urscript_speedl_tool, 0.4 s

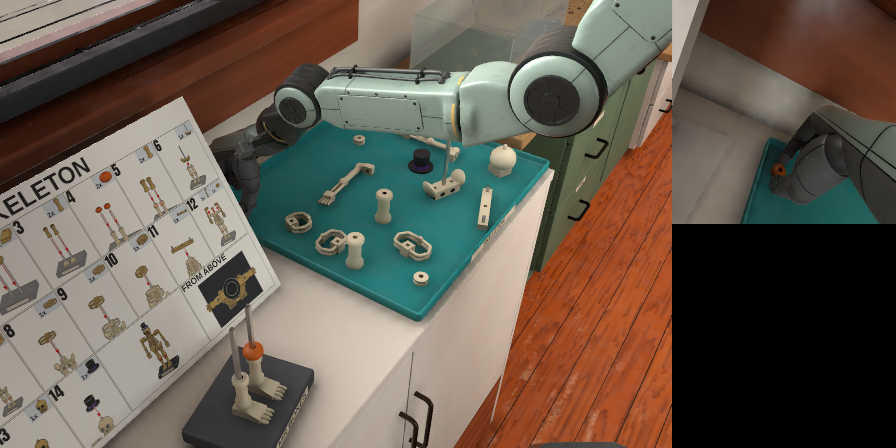R -164 668 880, -10 99 -10, -71 0 70, 9, tips 19 35 149, 21 75 151, 8 52 90, -13 48 80. Camera 694, 0 63 78, 100 0 0

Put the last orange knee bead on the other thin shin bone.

speedl(in_tool([0.001, 0.000, -0.007, 0.00, 0.00, 0.00]), a=5)
rq_move(255)
set_thumb([0.002, 0.014, -0.006])
set_index([0.005, -0.011, -0.006])
set_middle([0.000, -0.001, -0.009])
set_ring([0.000, 0.000, -0.010])
